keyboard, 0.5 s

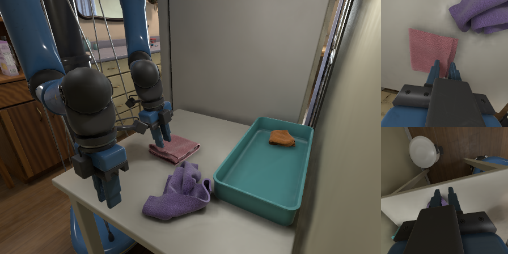R -167 326 325, 1 100 -5, -81 4 59, 20. L -88 350 595, 15 98 8, -58 15 -80, 26. Base. Camera 1218, 0 45 89, 100 0 0

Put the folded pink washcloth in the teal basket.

L> d47 f2 w62 k21 l5 z25
